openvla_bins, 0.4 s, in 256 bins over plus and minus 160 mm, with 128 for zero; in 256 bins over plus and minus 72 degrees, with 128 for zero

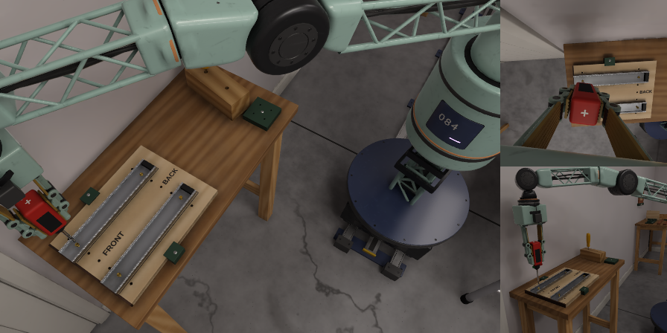R -396 102 770, 1 49 87, 69 -63 34, 41. Base. Camera 907, 0 -50 -87

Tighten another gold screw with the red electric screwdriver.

128 128 128 128 128 128 45 128 128 128
